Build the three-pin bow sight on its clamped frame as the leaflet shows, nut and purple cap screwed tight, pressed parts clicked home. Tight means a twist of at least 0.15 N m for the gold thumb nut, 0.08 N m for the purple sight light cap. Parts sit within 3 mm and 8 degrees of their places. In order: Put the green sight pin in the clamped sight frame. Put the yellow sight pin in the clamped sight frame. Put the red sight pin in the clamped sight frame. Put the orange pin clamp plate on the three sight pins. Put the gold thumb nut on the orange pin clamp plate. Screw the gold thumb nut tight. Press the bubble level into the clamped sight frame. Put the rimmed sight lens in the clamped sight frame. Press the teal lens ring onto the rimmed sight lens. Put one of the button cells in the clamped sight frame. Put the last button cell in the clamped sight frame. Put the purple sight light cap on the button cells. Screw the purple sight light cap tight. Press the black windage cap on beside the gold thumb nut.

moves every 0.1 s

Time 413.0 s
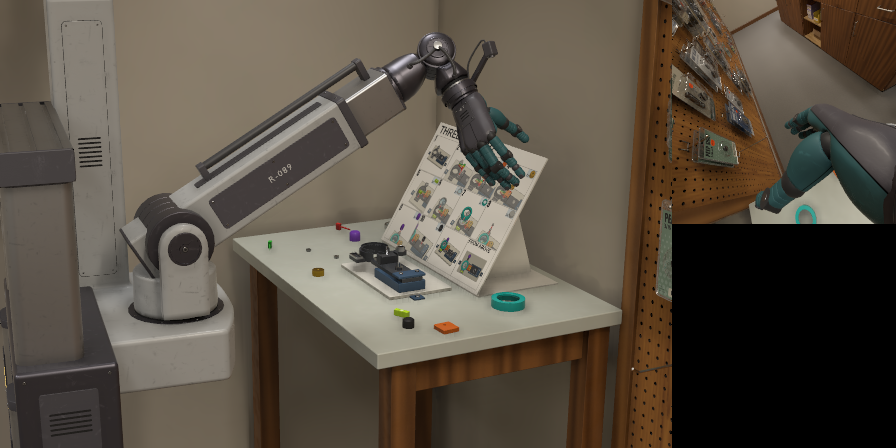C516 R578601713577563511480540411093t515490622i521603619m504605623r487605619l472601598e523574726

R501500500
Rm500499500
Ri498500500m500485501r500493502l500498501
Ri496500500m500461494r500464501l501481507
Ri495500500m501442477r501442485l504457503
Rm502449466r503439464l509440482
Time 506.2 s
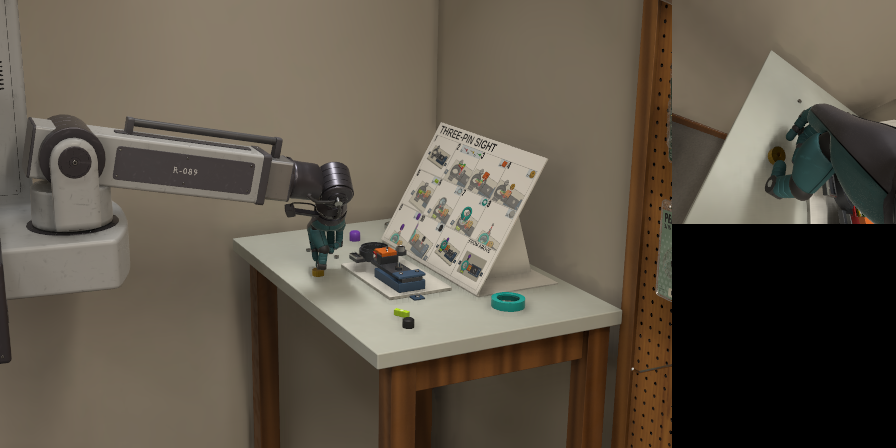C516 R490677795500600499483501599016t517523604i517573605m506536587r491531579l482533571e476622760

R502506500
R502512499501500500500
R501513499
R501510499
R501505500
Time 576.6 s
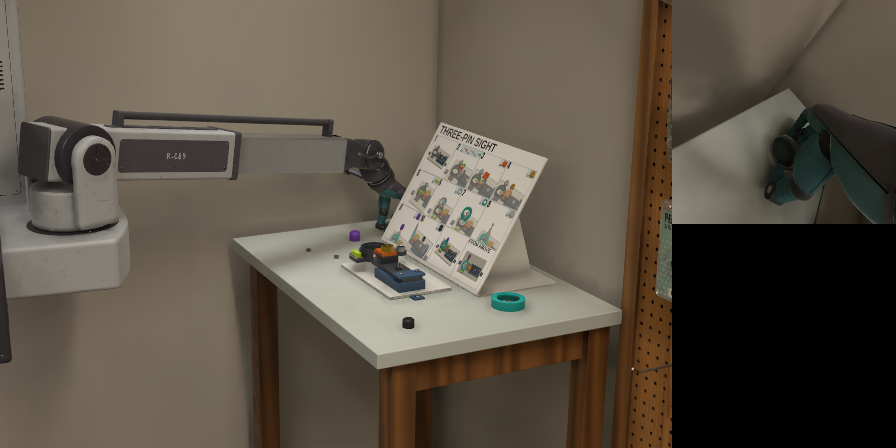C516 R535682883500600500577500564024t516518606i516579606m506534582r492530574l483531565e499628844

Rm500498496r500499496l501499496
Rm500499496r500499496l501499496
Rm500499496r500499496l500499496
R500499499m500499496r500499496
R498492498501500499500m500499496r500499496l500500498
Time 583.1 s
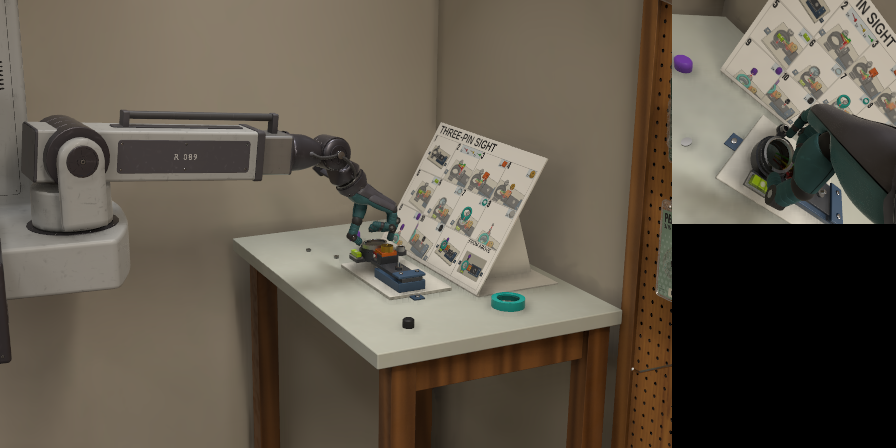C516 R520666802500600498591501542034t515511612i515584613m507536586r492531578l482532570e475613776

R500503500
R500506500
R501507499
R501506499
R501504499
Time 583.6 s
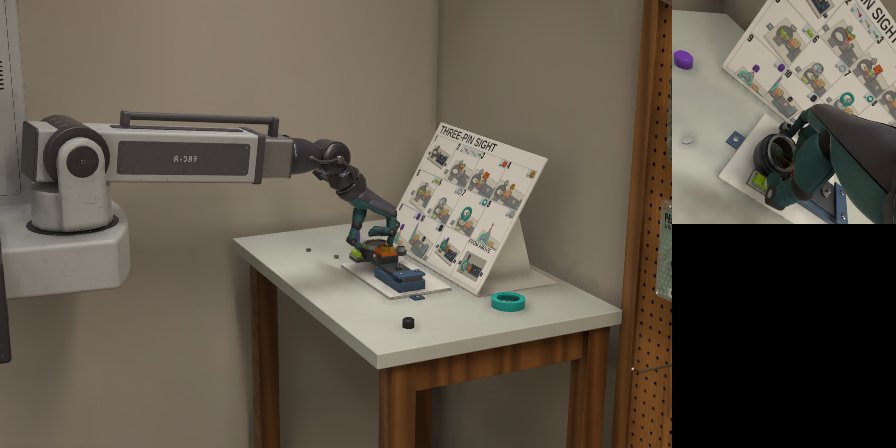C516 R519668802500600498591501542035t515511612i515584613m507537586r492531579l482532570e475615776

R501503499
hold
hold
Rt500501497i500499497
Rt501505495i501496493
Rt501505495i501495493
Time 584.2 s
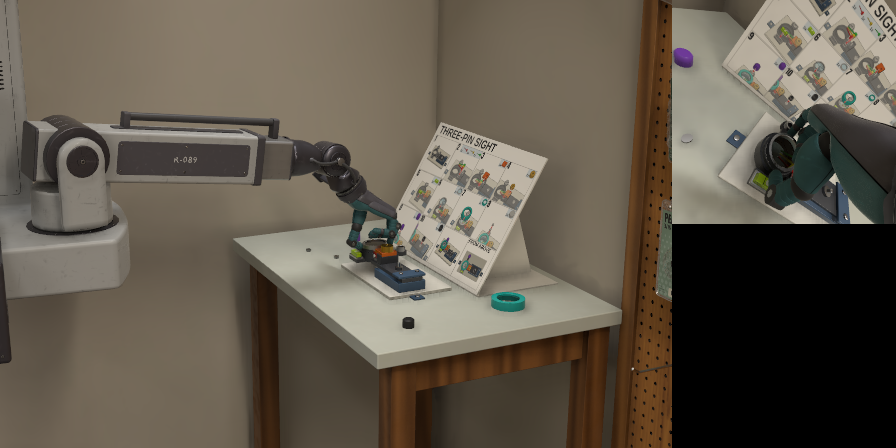C516 R520669802500600498591501542030t515514609i515582609m507537586r492531579l482532570e475615776

R501500500t501505497i501495495
Rt501504498i501495498
Rt500501499i500501500
Rt500503499i500498500m500499499r500500498l501500499
Rt501506499i501495499m500498496r500499496l501499496
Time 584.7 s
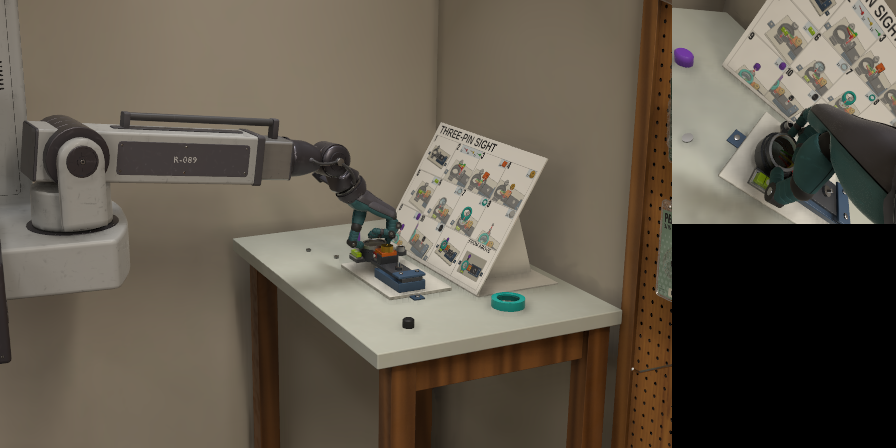C516 R519669802500600498591501543027t515516607i516579606m507536586r492531578l482532570e475616775

Ri501494499l502499496
Rm500498496r500499496l502499496
Ri500496499m500498496r500499496l502500496
Rm500499496r500499496l501499496
Rm500499496r500499496l501499496
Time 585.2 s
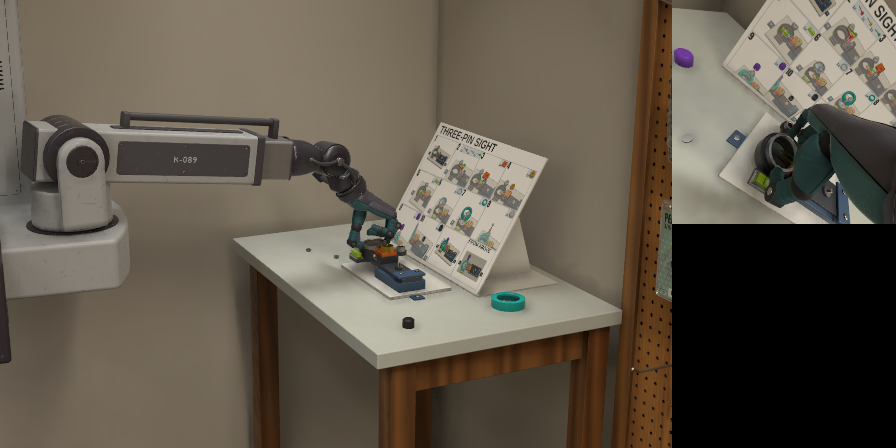C516 R519669802500600498591501543025t516515608i516578606m507533580r492530573l484531563e475616776

Rm500499496r500499496l500499496
Rm500499496r500499496
R501500500m500499496r500499496l500500498
Rm500499496r500499496l500501498
R500501500
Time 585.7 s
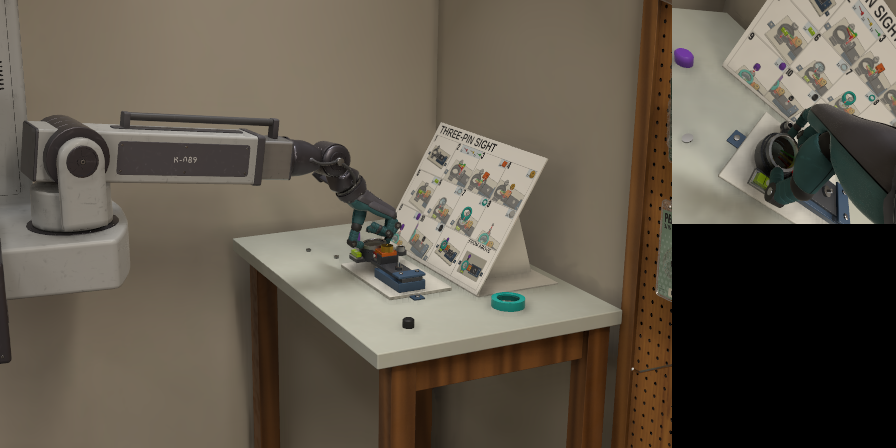C516 R519669802500600498590501543024t515516608i516578606m507532573r492528567l483531558e475615776

Rm500500497r500500497l500501499
hold
R501501500
Rm500501499r500501498
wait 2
R501500500t501503500i500498500r500500499
R501499500t500500501i500499500m500499500r500500501
R501498500t500499500i500501501
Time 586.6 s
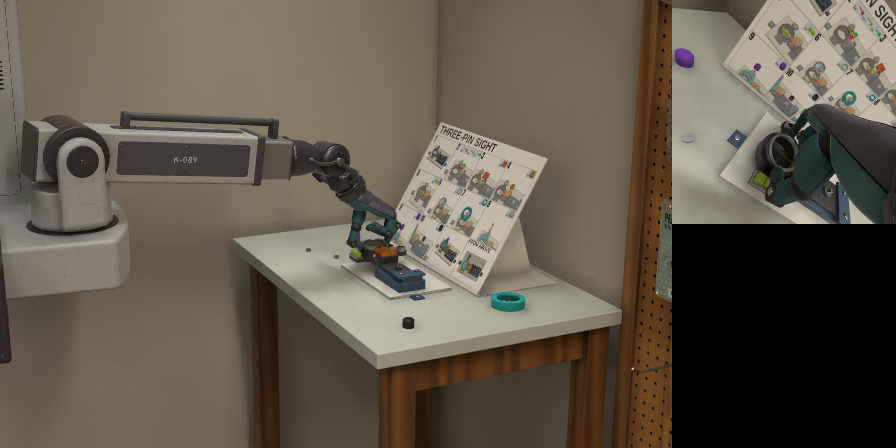C516 R519669802500600498591501543025t515516608i516579606m507533570r492529565l483531557e475615776

R501497500t500498500i500501502
R501497499t500498501i500501503
R501497499t499497502i499502503m500500502r500500501l500500501
R501497499t499497504i499504505m500502509r499501506l500499505
R501496499t500497503m500502511r499501507l500500509
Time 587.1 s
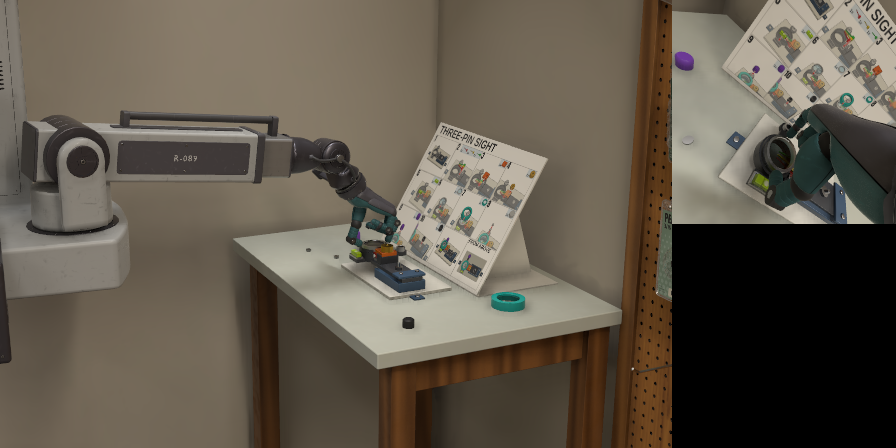C516 R519667802500600498591501542030t514512610i515582610m507532573r492529568l483531559e474614776

R501495499m500502510r499501504l500500505
R501496500i500501501m500503508r500501503l500500505
R501498500r500501503l500500505
Rm500502504
Rr500501503
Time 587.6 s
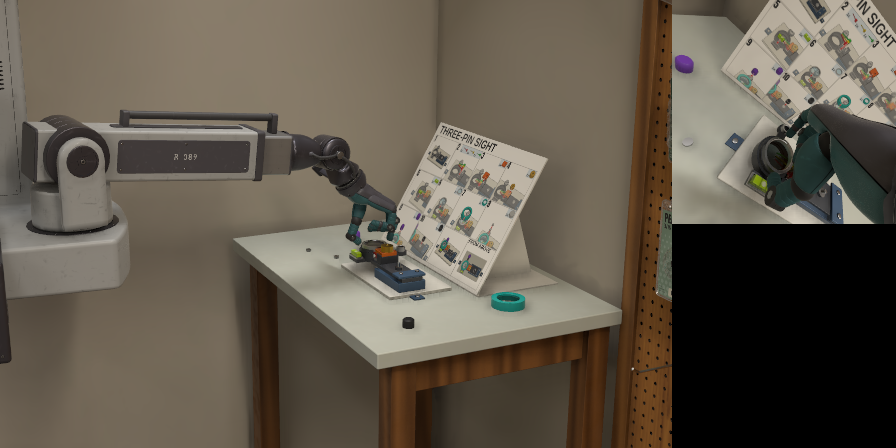C516 R519666802500600498591501542035t515510612i515584613m507536586r491531576l482531568e474613776

Rl500501502
hold
hold
R502490497501500499500t500497506i500503505l500501502
R505481494502501498500t500494509i500506509
R513478483504503494500t498495508i500506507
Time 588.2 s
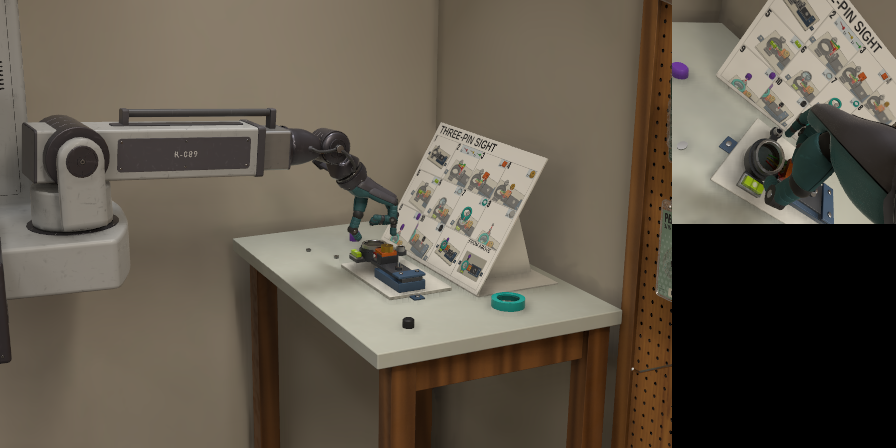C516 R521660801502600500591498541042t515506619i515590621m507536587r492531578l482532570e474610774

R522479472506504489500t500497505
R528483464508505486500t501499502
R530489461507505486500
R532494459506506487500t501499500
R534497458504506488500t500499500
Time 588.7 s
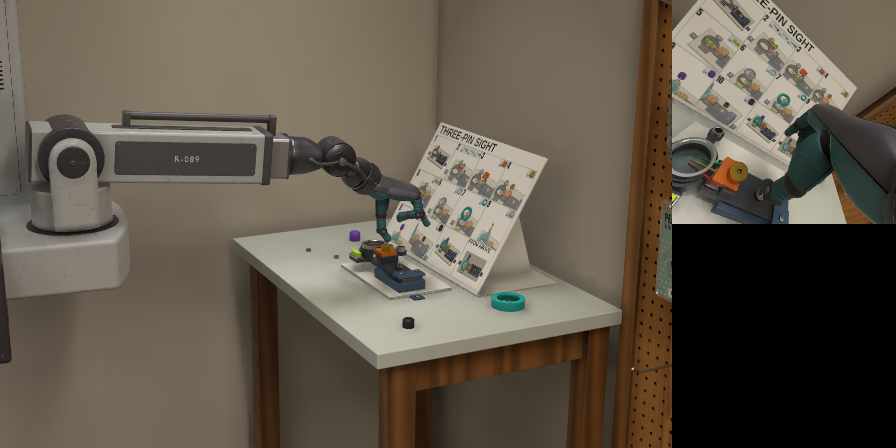C516 R537653781526596511591472531045t515504622i515591622m507536587r492531578l482532570e476610757

R536500458502507490500
R538503458501507493500
R541506459499507497500
R543509462497506501500
R545512467496505507500
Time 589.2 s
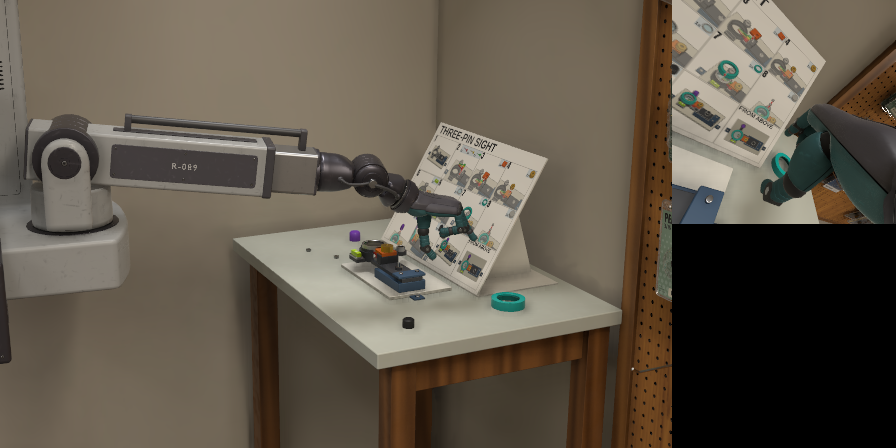C516 R558655759532594506592467521045t515503622i515591622m507536587r492531578l482532570e490615743

R547515472496504512500
R547517478497504515500
R545519483497503517500
R537523488498502515500
R528524492498501512500
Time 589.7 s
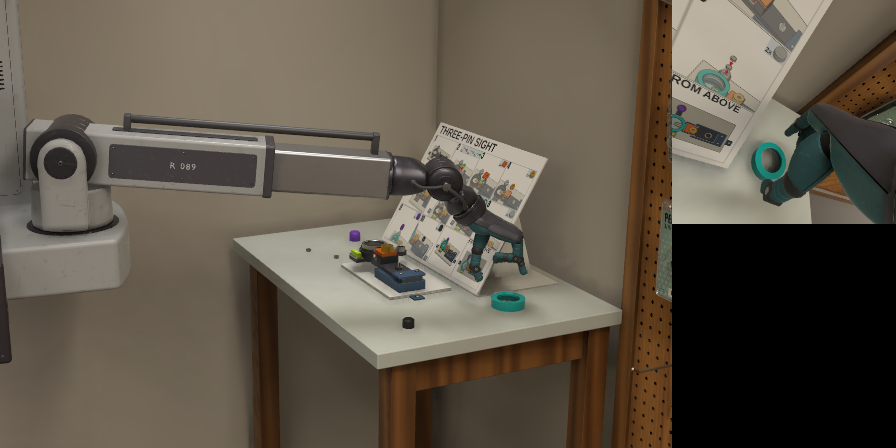C516 R578665750507600501598492517045t515503622i515591622m507536587r492531578l482532570e523615737

R516521496499501508500
R507516498
R502510499
R501505500
R500502500
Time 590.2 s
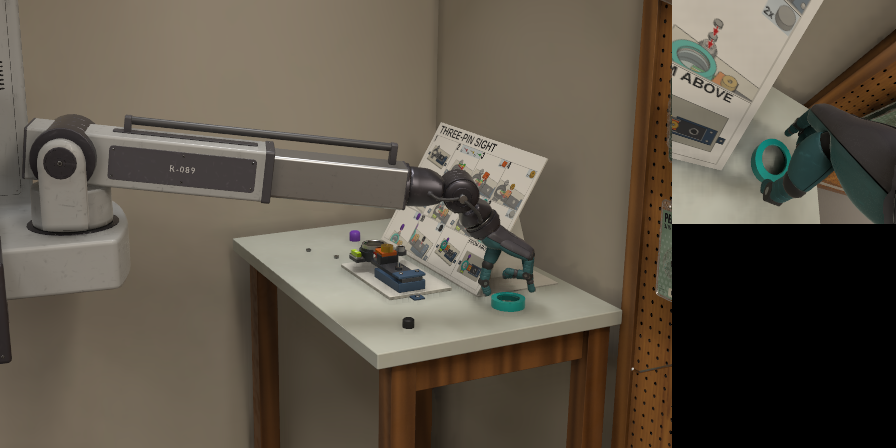C516 R583673748500600501599500517045t515503622i515591622m507536587r492531578l482532570e531620737

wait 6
R500500501
hold
R500500500
hold
hold
R500506499
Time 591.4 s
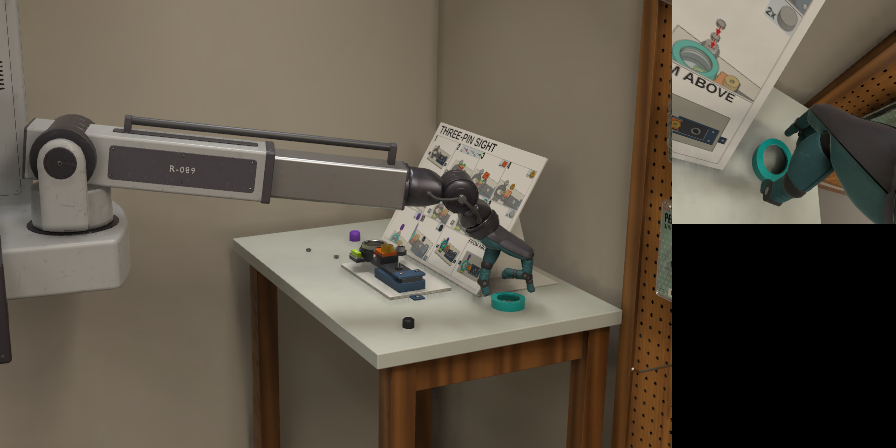C516 R582673749501600501599499517045t515503622i515591622m507536587r492531578l482532570e530620737

R499512499499500501500
R500513499
R500511500
R500506500
hold
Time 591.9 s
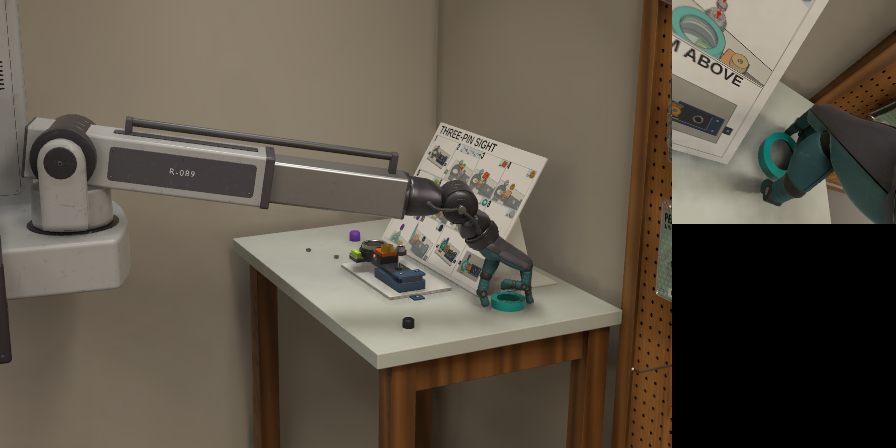C516 R582678748500600500599500517045t515503622i515591622m507536587r492531578l482532570e531625737

hold
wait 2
Rt500503496i500497497
Rt500506492i500495494
Ri500495493
Rt500503495i500496493
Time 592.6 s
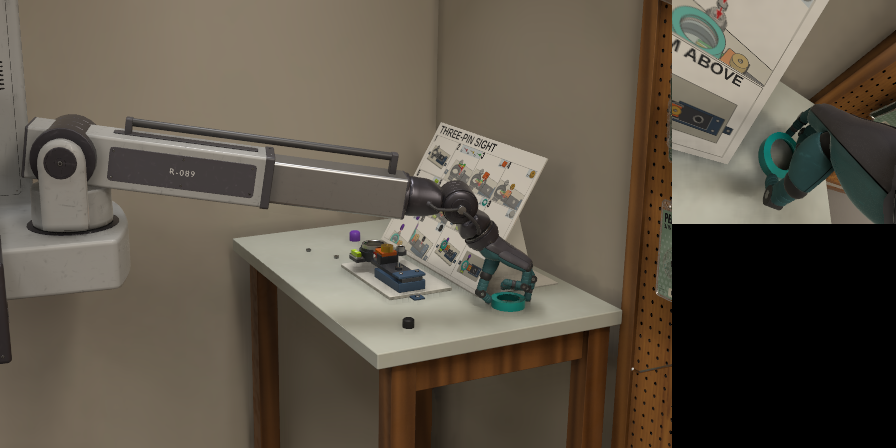C516 R582678748500600500599500517037t515509615i515586616m507536587r492531578l482532570e531625737

Rt500504493i500496493
Rt500505499i501496501
Rt500514499i502486502m500499496r500499496l501500498
Rt501522498i503475499m500498496l501499496
Rt502525495i503471494m500498496r500499496l502499496
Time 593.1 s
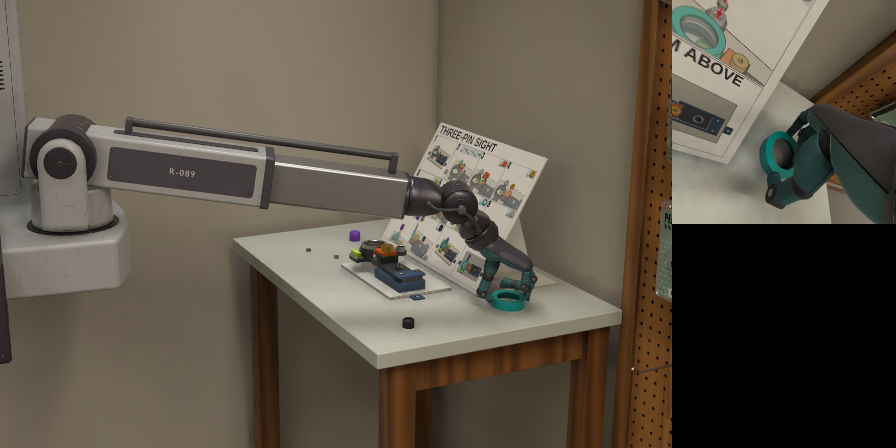C516 R582678748500600500599500517032t515512613i515584616m507535583r492531575l482531567e531625737

Rm500498496r500499496l502499496
Rm500498496r500499496l502500496
Rm500499496r500499496l501499496
Rm500499496r500499496l501499496
R500495499m500499496r500499496l500500497
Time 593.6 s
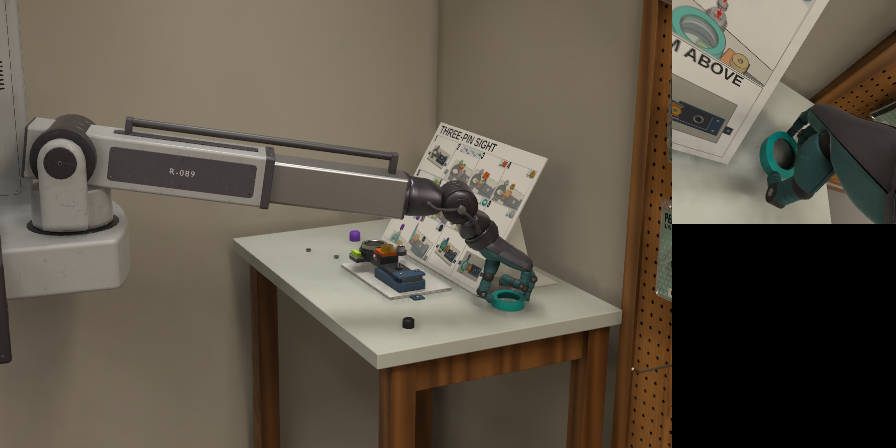C516 R582678748500600500599500517031t515512613i514584615m507533577r492529570l484530561e531625737

R499485499501499499500m500499496r500499496
R490476498501498494500m500499496r500499496l500501498
R477470497501498487500m500500496r500500496
R466470500502497483500
R459474506503496481500
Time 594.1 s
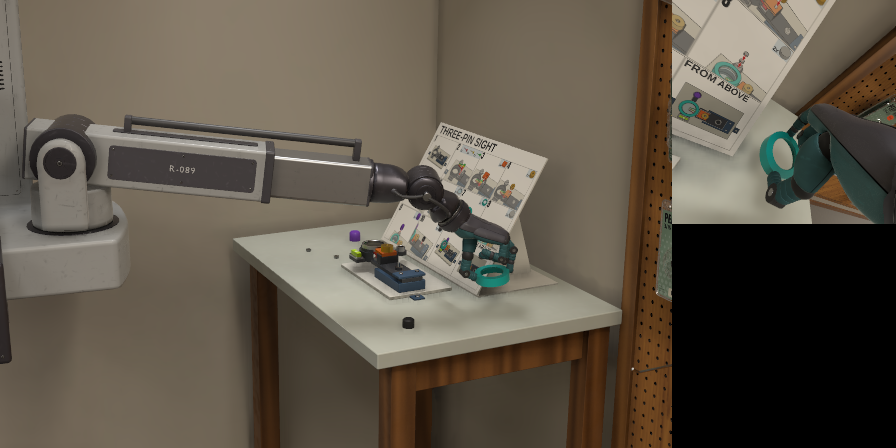C516 R571664748520598502596480521031t515512613i514584615m507532572r492529566l483531558e515618735

R456479515503495483500m500501498r500500497l500500499
R455482525502495488500
R457485534502495493500
R460487541501495497500
R463490544500495501500
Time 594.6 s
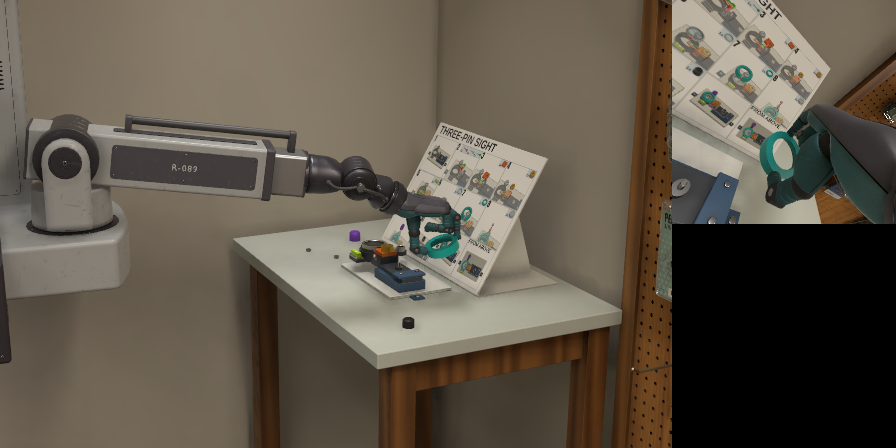C516 R549655765535593507589464528031t515512613i514584615m507533570r492529564l483531556e485616743

R465493546500495505500
R466495546499495508500
R467497546498495510500
R468500545496495513500
R469503543495496515500
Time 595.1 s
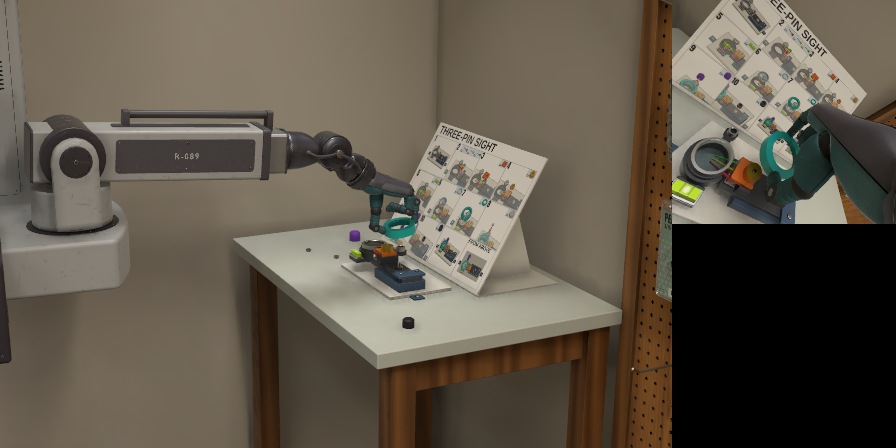C516 R531653788521598506591478536031t515512613i514584615m507533570r492529564l483531556e474609761

R472507539495496515500
R477512533496496514500
R484515523497497511500
R492516512
R497513505499499503500
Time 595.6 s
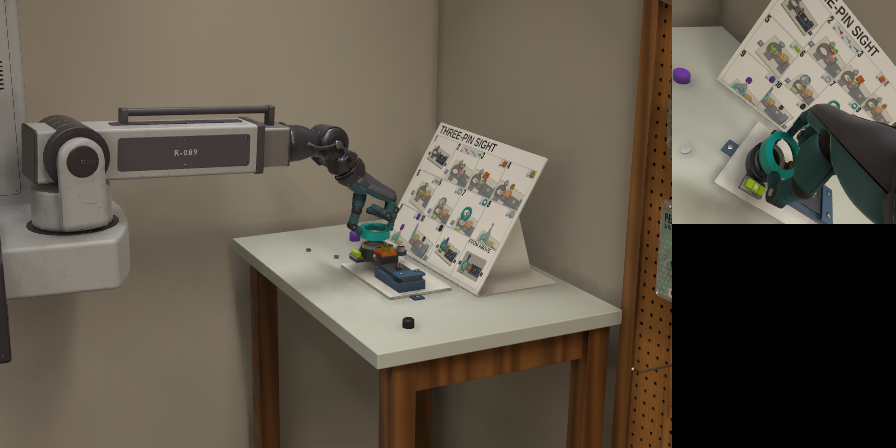C516 R519660803501600499591499542031t515512613i514584615m507533570r492529564l483531556e474608775

R500507501500500502500
R501503500
hold
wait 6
R502500499
hold
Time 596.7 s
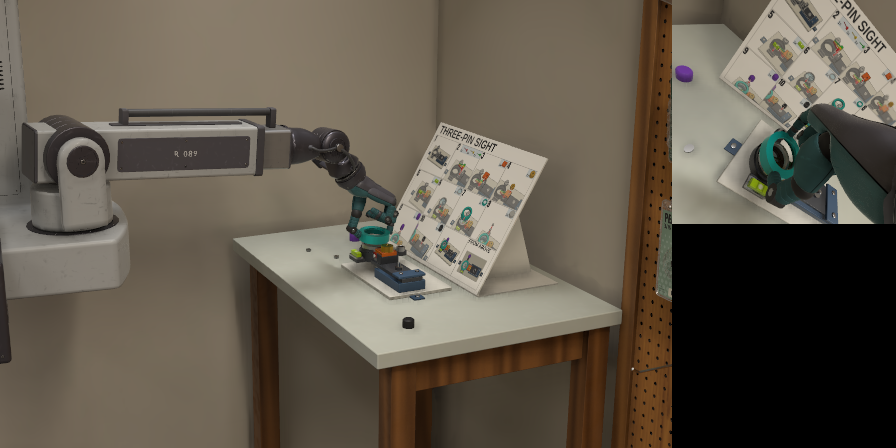C516 R519662803500600499591501541031t515512613i514584615m507533570r492529564l483531556e474610776

hold
hold
R500501499497500497500
R500503500494499495500
R501505500494499495500
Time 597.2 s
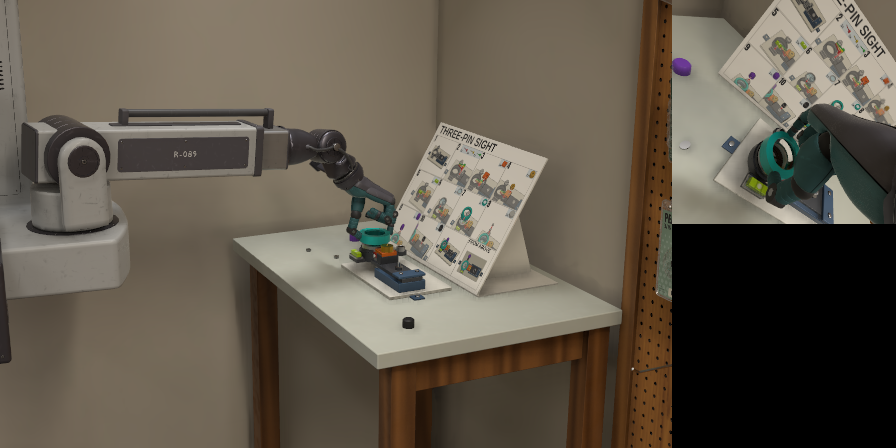C516 R519663803504600494591499542031t515512613i514584615m507533570r492529564l483531556e473611777

R501506500496500497500
R500506499
R501505499
R501505499
R501504499
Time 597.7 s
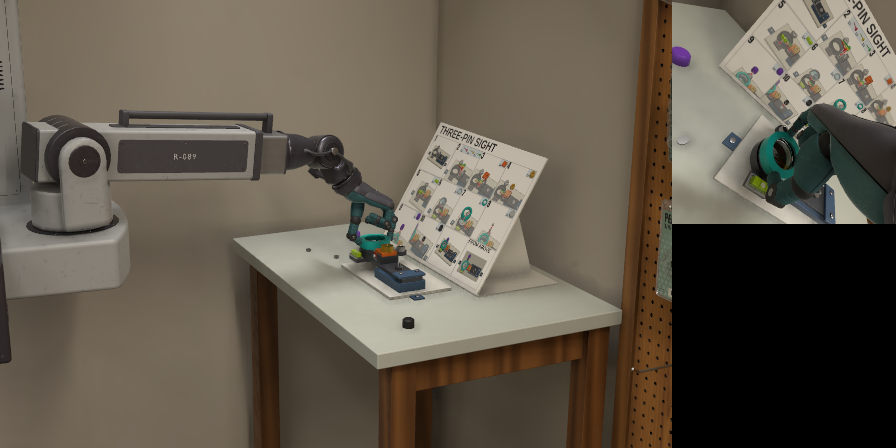C516 R519665803506599492591498542031t515512613i514584615m507533570r492529564l483531556e472613778

R501503499
R501503499
hold
hold
hold
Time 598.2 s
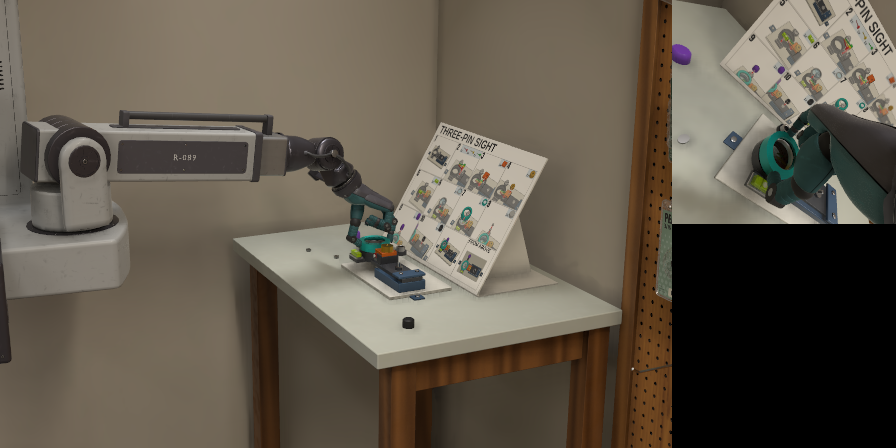C516 R519666803506599492591498542031t515512613i514584615m507533570r492529564l483531556e472614778

R501502500
R501503500
R501503499
R501504499
R501506499
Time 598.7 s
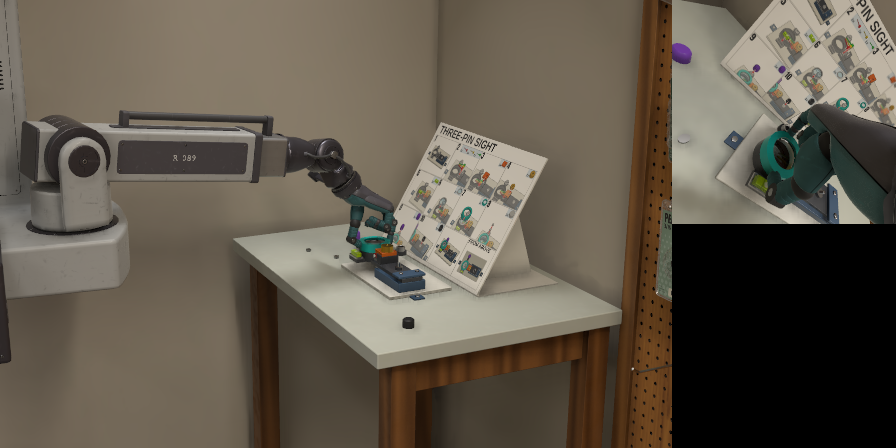C516 R519667803506599492591498542031t515512613i514584615m507533570r492529564l483531556e472615779

R501506499
R501507499500500500500
R502509499
R501510499
R501510499
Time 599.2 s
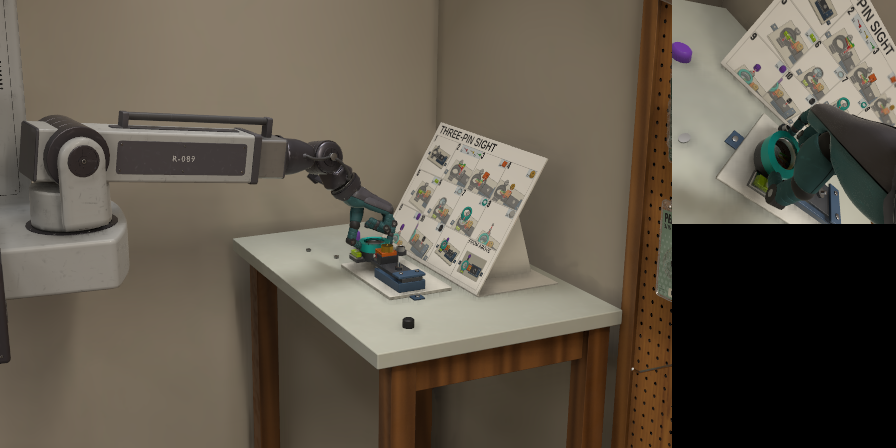C516 R519668803507599492591497542031t515512612i514583615m507533570r492529564l483531556e472616779

hold
R502509499
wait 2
R501505499t502518498i503480496
R501501499t501506500i501493500
R501499499t500500501i500500501r500500501
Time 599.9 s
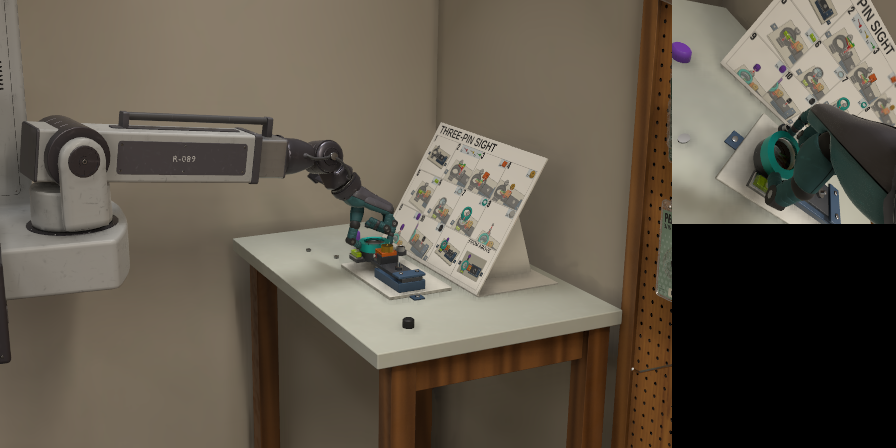C516 R519668803507599492591497542033t515511612i514584615m507533570r492529564l483531556e472615779

R501498499t500500501i500501501r500500501
R501498499t500500502i500500502r500500499
Rt500499503i500500503r500500499
R501497499t500497506i500501506
R501495499t499495509i501502505m500500505r500500503l500500503
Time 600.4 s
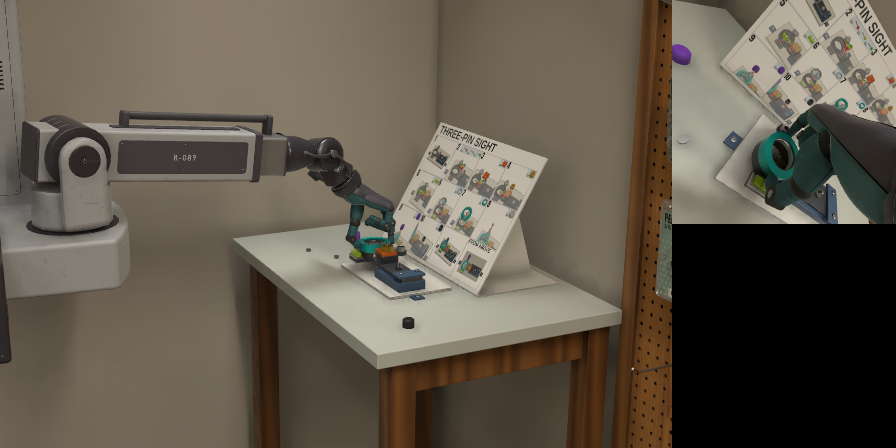C516 R519666803507599492591498542037t515507617i514587621m507533570r492528565l483531557e472614778

R501494499t500495506i501504502m500501510r500499505l500500505
R501493499t503497503i501504500m500502511r499502509l500501510
Rt503498501m500503510r499502507l500501506
Ri500502500m499502507r499501504
R501500500t498500500r500501503l500501502
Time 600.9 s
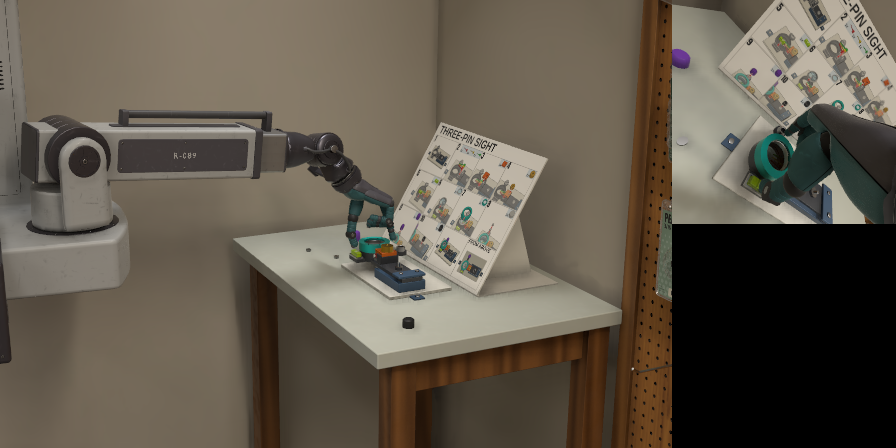C516 R519664803506599492591498542046t517503622i515592622m506535585r491530574l482531565e472612778

Rm500501502r500501503l500501502
Rm500501501l500501502
Rr500501502l500501505
R501499499i500499500
R500493500501498500500t500503496i500496496l500500503
R498487502502495499500t500508489i500492490
R493487507503488498500t501511486i501490486
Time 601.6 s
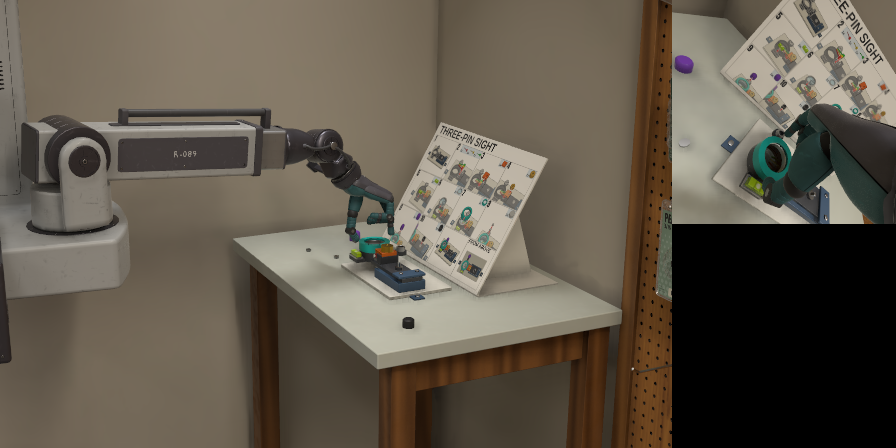C516 R519661803508599493589496545039t515508618i515587618m506536586r492532578l482532570e471610778

R488490512505479497500t501510488i501490487
R485495515506474496500t501509492i501490492
R485500517505471495500t501509495i501490496
R485506517504470495500t501510497i501491499
R486511516502469496500t501506499i501495500
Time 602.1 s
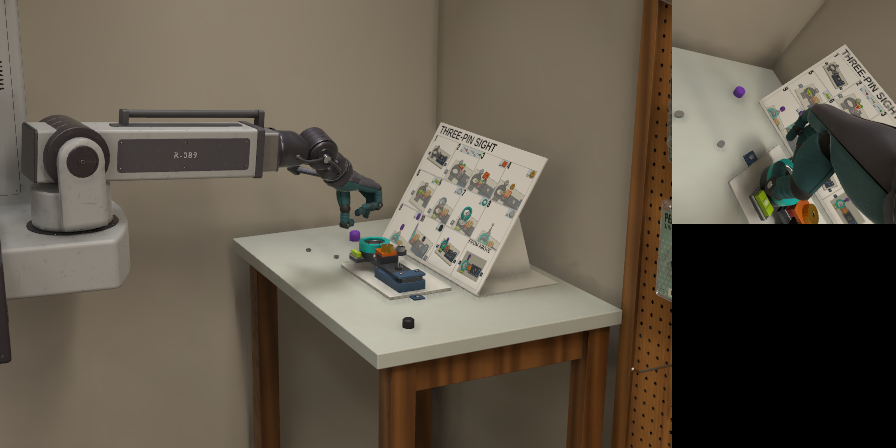C516 R511659812516599506558486580015t517523604i517571605m506536586r492532578l482532570e469611772

R486515516499469498500i501495500
R487517516497470500500t500502500
R488519515495470503500
R488520514493471506500t500503500
R489521513493474508500t500502499i500495498m500500499r500500499l500500499
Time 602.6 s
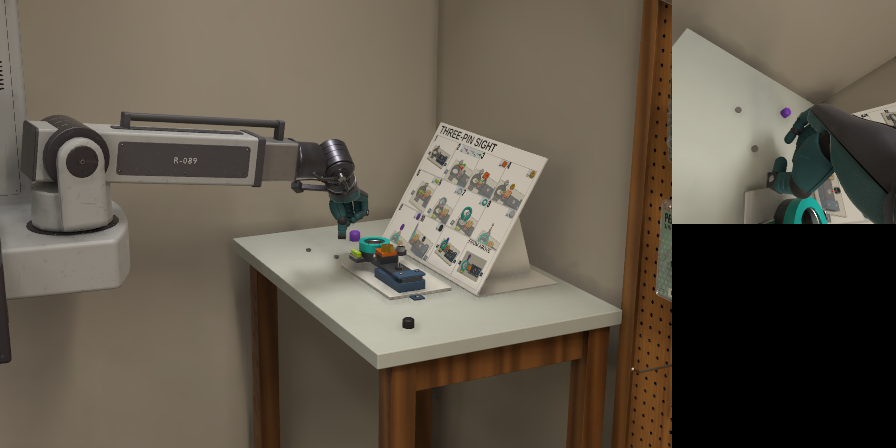C516 R504668821511599506507493600008t517528604i518566605m506536586r492532578l482532570e479617777

R491522511494478509500t500499500i500499500m500500501l500500501
R495521507495485507500t500501499i500498499m500500501l500500501
R498519503497492505500t500500501i500502501m500500501
R499513501t500501500
R500506500
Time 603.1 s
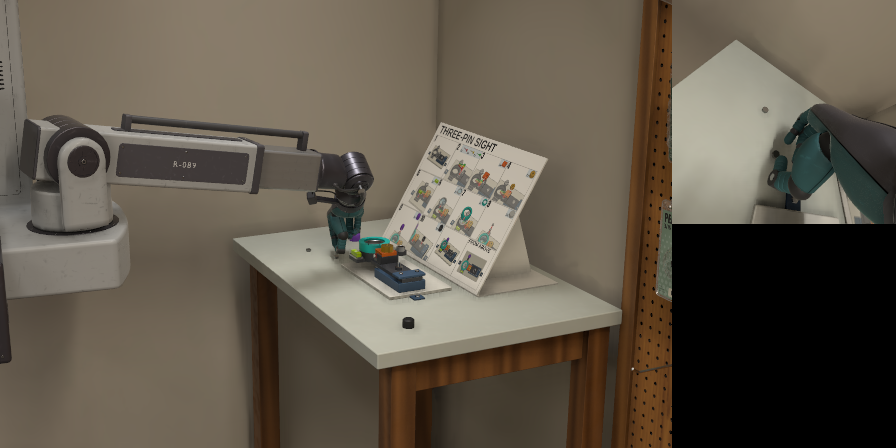C516 R500678824500600500483500599006t517530604i518565605m506536587r492532578l482532571e488624785

hold
R501501499
hold
hold
hold
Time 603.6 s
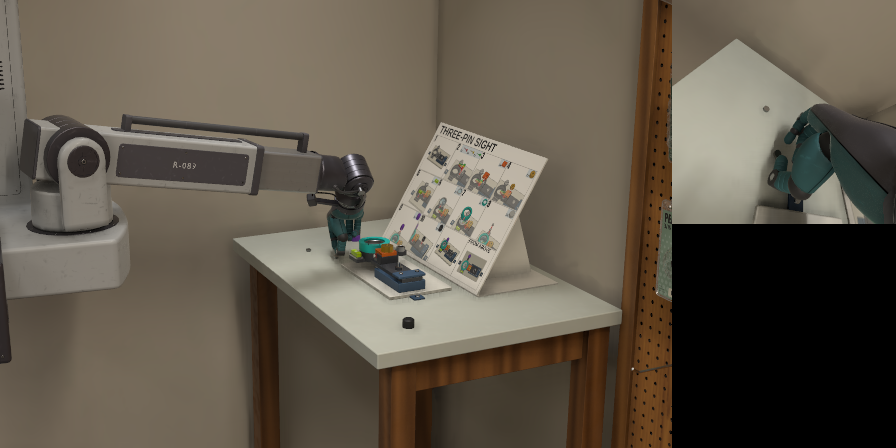C516 R500679824500600500483500599006t517530604i518566605m506536587r492532578l482532571e488625785

R501504499
R500509498500499500500
R500509498
R501507499
hold
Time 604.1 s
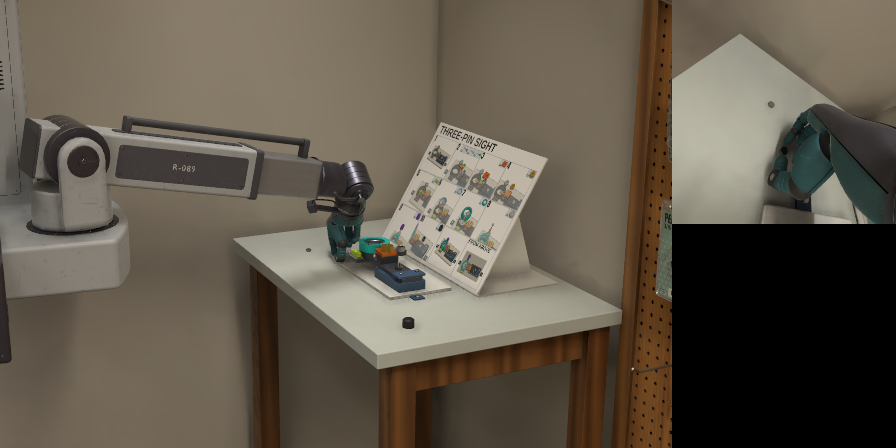C516 R500683824500600500482500598006t517530604i518565605m506536587r492532578l482532571e488628784

R501501499
hold
Ri499501500
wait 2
Rt500503500i500497500
Rt500505500i500496500
hold
Ri501496499
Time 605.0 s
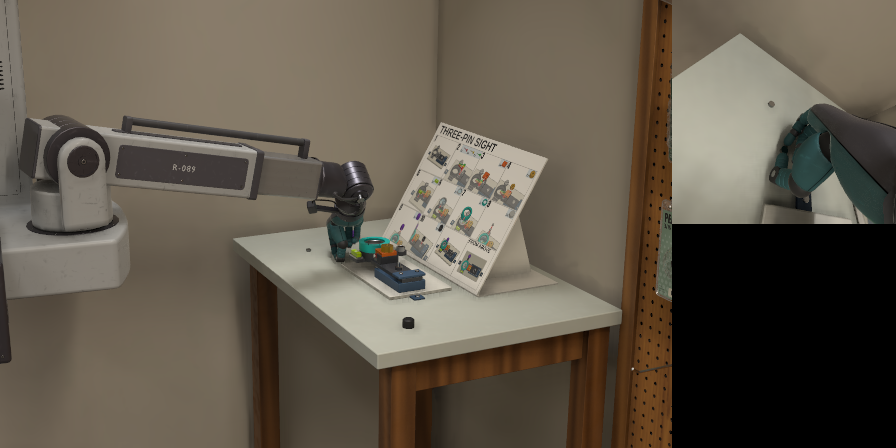C516 R500683824500600500482500598000t517534604i518562604m506536587r492532578l482532571e488628784

Ri501496499
Rt500501500i501496499
Rt500502500i500496499
Rt500503500i500496499
R501501499t500500499i500499500
Rt501502498i501498499m500499497r500499497l501500498
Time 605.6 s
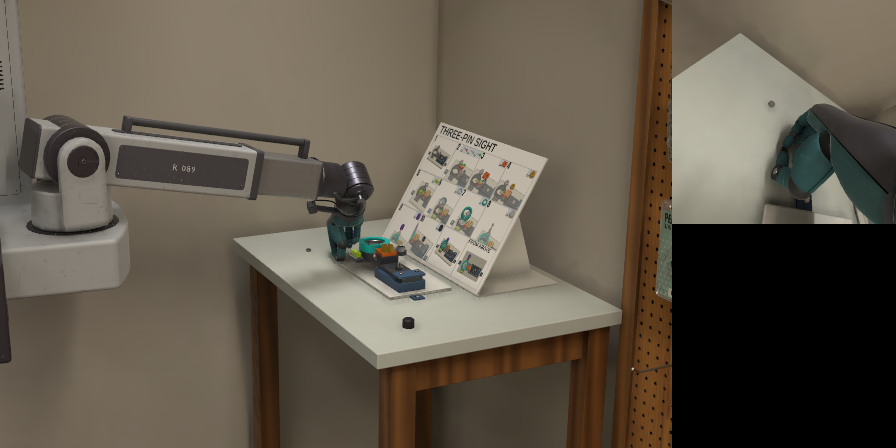C516 R500683824500600500482500598000t517536604i519558603m506536587r492532578l482532571e488628784

R501502500m500498496r500499496l502499496
Rt500504498i500497498m500498496r500499496
Rt500503499i500496499m500498496r500499496l502499496
Rm500498496r500499496l501499496
Rm500499496r500499496l501499496
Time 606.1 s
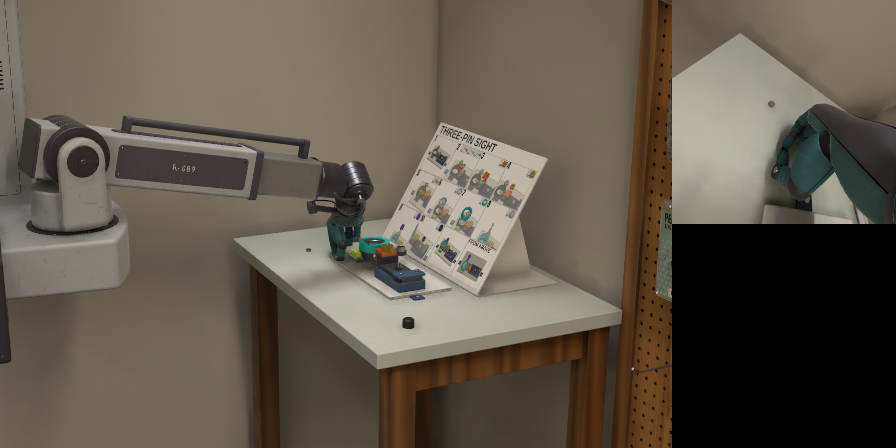C516 R500683824500600500482500598000t518537604i519557603m506533580r492530572l483530564e488628784

Rm501499496r500499496l501500497
Rt500503498m501499496r500499496l501500498
Rm500499496r500499496l501501498
hold
R501500500m500500497r500500497l500501499
R501501499
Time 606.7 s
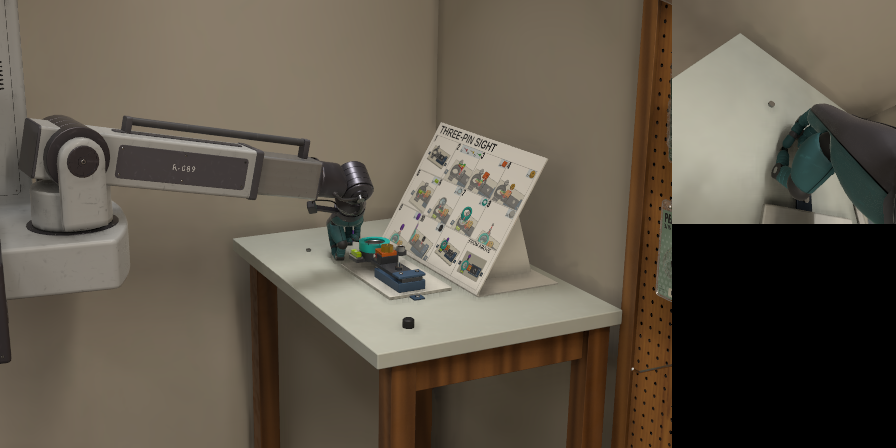C516 R500683824500600500482500598000t518537604i519557603m507532575r492529568l483531560e488628784

hold
R501501499m500500499r499500497
hold
R501500499
R501498499
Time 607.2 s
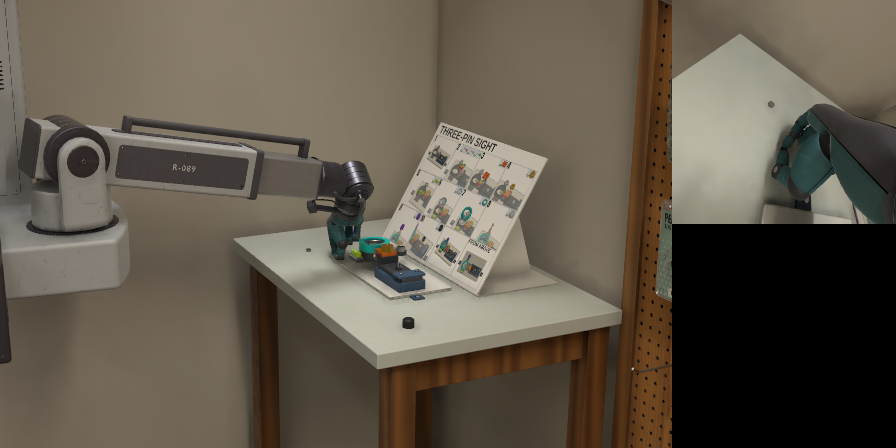C516 R500683824500600500482500598000t518537604i519557604m507532573r492529566l483531559e488628784

R501496500
R501490500
R502481499501500499500
R508472497503500495500
R516465493507500489500
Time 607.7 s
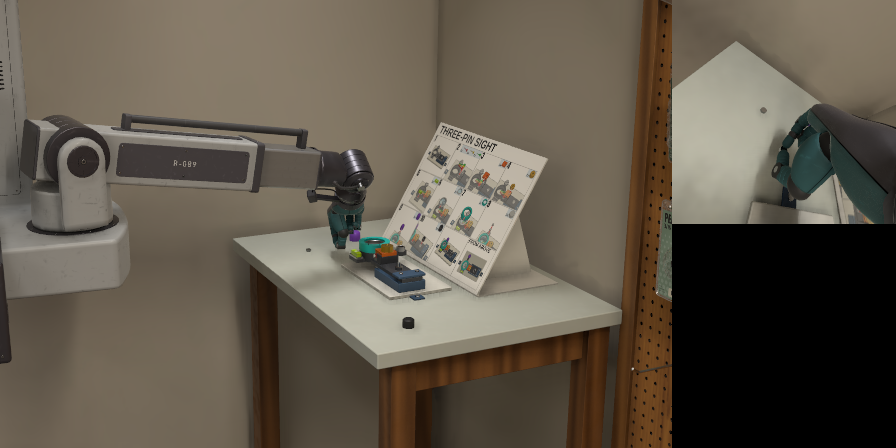C516 R502675823503600502483499598000t518537604i519557604m507532573r492529566l483531559e487621783

R527464489509500487500
R537469486509500488500
R546480482
R551492479498500502500
R548504479493500509500
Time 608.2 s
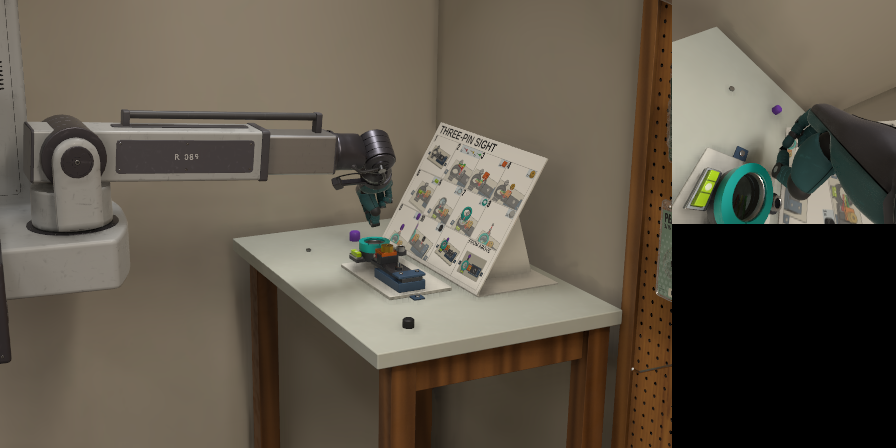C516 R519661817518598512482491598000t518538604i519557604m507532573r492529566l483531559e500612773

R540512482491500513500t500503499i501495497
R528516487492501512500
R516517492495501507500
R506514496498500503500
R501508498i501497498m500500501r500501499
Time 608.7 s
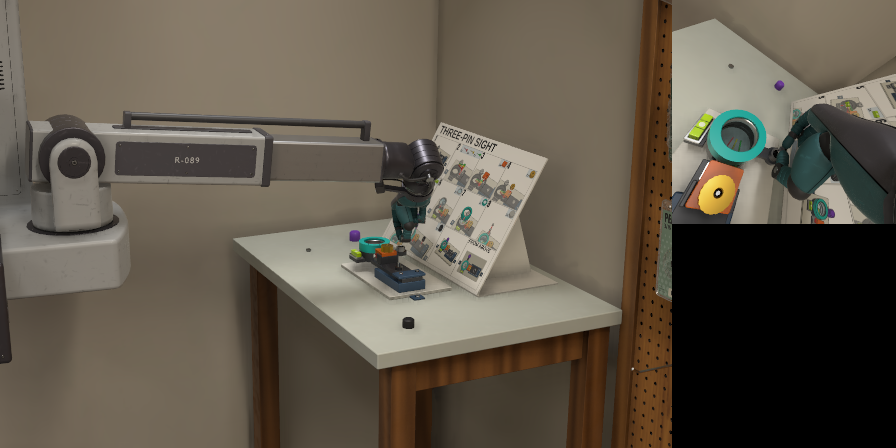C516 R535668809500600500483500599000t518537604i519556603m507532573r492529566l483531559e520617773

R500503499t500503498m500501503r500501501l501500503
R501501500m500501504r500501502l501500504
hold
Rm500500502r500500501
hold
hold
